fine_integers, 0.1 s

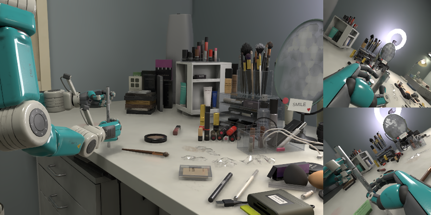R 346 -73 811, 57 82 0, 82 -57 0, 5, tips 10 22 82, 16 37 82, 4 37 83, -6 28 38, -14 27 34. L 349 -72 884, -1 -100 3, -100 1 -5, 9, tips 11 -17 72, 11 -45 73, 4 -29 49, -6 -27 43, -14 -26 39. Camera -259 -785 1008, 75 64 -16, 65 -76 0
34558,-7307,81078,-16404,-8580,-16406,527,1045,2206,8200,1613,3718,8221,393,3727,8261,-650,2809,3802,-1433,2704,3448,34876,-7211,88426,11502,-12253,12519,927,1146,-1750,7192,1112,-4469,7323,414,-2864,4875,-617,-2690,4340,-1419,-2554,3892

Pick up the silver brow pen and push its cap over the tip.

34564,-7317,81030,-16413,-8583,-16399,0,993,3012,7936,1449,3289,8118,449,3405,8140,-655,2774,3839,-1414,2706,3446,35049,-7195,88358,11502,-12254,12522,194,1147,-2235,7192,1208,-3982,7322,414,-2868,4887,-619,-2701,4344,-1391,-2550,3819
